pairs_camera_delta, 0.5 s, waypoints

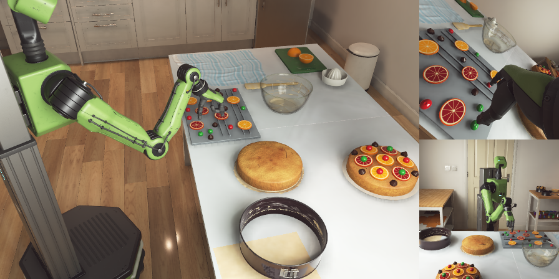R 7 -97 1489, -6 82 57, 94 -15 31, 55, tips 15 -1 124, 15 95 126, 6 43 74, -10 40 66. Base. Camera 907, 0 -80 -61

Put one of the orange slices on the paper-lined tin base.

position x=-66 y=-94 z=+153 rotation rx=+3.8 ry=-26.8 rz=-22.6 grip=+1 thumb thumb_x=+0 thumb_y=+0 thumb_z=+0 index index_x=+0 index_y=+0 index_z=-1 middle middle_x=+0 middle_y=+0 middle_z=+0 ring ring_x=+0 ring_y=+0 ring_z=+0 | base forward=+0 left=+0 turn_left=+0.0
